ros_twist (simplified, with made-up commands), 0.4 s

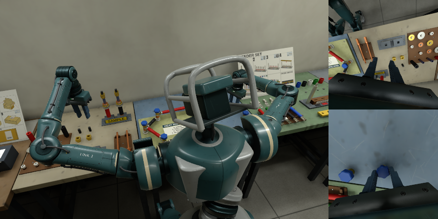R 516 -416 33, 0 0 -100, 92 39 0, 34. L 371 449 267, 0 -1 -100, 43 90 -1, 33. Base. Camera -394 220 822, 77 -15 -62, -23 -97 -6

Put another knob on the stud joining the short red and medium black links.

right_twist: {linear: {x: -0.033, y: 0.029, z: 0.060}, angular: {x: 0.00, y: 0.00, z: -0.04}}
right_gripper: {position: 0.022}
left_twist: {linear: {x: 0.000, y: 0.000, z: 0.000}, angular: {x: 0.00, y: 0.00, z: 0.00}}
left_gripper: {position: 0.033}
cmd_vel: {linear: {x: 0.000, y: 0.000}, angular: {z: 0.000}}
